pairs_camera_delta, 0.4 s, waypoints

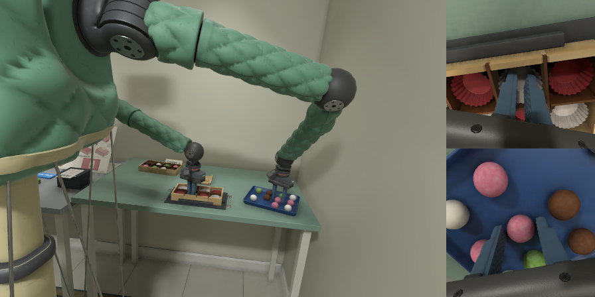R 271 245 1183, -8 96 25, -75 -23 62, 39. L -148 215 1136, -9 96 25, -90 -19 40, 11. Base. Camera 541, 9 -96 -26

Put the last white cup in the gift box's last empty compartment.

R: position x=+0 y=+2 z=+0 rotation rx=+0.1 ry=+0.0 rz=-0.1 | L: position x=+0 y=+3 z=+0 rotation rx=+0.1 ry=+0.0 rz=-0.1 grip=+1 | base forward=+0 left=+0 turn_left=+0.0
